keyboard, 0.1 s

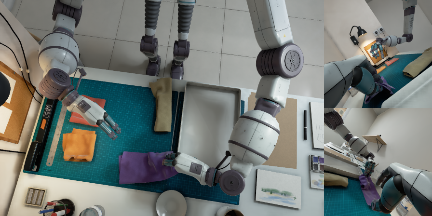R -188 898 193, 39 86 -34, 64 -52 -57, 49, tips 21 23 153, 30 93 155, 5 93 154. L 39 958 78, -53 83 16, 80 56 -24, 0, tips 21 -46 154, 30 -64 155, 5 -61 154. Base. Camera 1038, 1 96 29, 100 -1 0

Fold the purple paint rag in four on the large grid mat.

R> d3 f1 w4 e2 L> d2 s1 i1
